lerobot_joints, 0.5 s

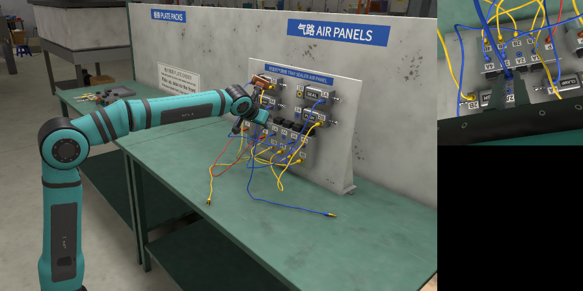R joints -13 4 87 19 40 -25, 836 228 1131, 69 38 -61, -48 88 0, 12. Base. Camera 318 -902 1597, 25 88 -41, 96 -28 0
{"j1.pos": -13.0, "j2.pos": 3.9, "j3.pos": 86.5, "j4.pos": 19.4, "j5.pos": 39.9, "j6.pos": -24.7, "grip.pos": 11, "forward.pos": 0.0, "left.pos": 0.0, "turn_left.pos": 0.0}

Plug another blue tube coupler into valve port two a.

{"j1.pos": -19.6, "j2.pos": 12.0, "j3.pos": 82.9, "j4.pos": 3.0, "j5.pos": 32.4, "j6.pos": -3.7, "grip.pos": 0, "forward.pos": -0.1, "left.pos": 0.0, "turn_left.pos": 0.0}
